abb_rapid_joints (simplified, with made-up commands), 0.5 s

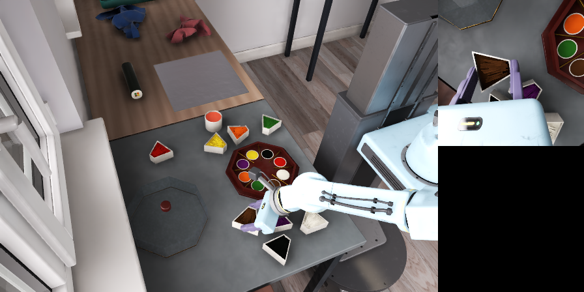R joints 46 66 -59 119 -49 -23 -54, -6 -527 76, -45 -47 -76, -73 69 1, 57. Torso joints 516. Base. Camera 384 -785 865, -60 24 -76, 37 93 1
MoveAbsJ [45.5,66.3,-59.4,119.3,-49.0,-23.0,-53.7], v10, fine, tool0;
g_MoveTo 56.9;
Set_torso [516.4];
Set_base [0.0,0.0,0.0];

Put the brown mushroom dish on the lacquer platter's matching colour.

MoveAbsJ [51.6,71.7,-66.6,132.9,-23.2,-63.2,-78.2], v150, fine, tool0;
g_MoveTo 50.4;
Set_base [-0.1,0.0,0.0];
